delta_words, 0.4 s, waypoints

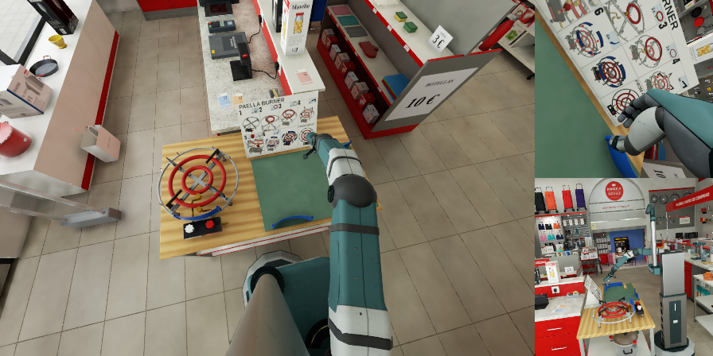R 242 809 540, 30 95 5, -29 4 96, 28, tips 15 25 124, 21 69 125, 4 68 126. Base. Head 77 66. Camera 921, 0 91 41, 100 0 0

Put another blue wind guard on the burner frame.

R right 0t500500501i500500500m500500500 B594500499
